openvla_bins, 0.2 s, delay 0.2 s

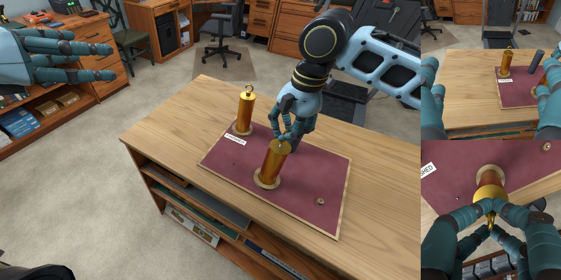R 185 -17 464, 0 67 74, 52 63 -58, 0, tips 19 -4 130, 19 7 131, -19 4 130, -19 -7 130. L -210 -144 318, 62 -34 70, 77 43 -47, 112, tips 19 66 131, 19 -66 131, -19 -66 131, -19 66 131. Camera 562, 0 -67 -74

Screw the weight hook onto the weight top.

128 130 130 129 110 110 0 128 128 128 128 127 127 128 128 128 128 128 128 128 128 128 128 128 128 255 128 128 128 128 128 128 128 128 128 128 128 128
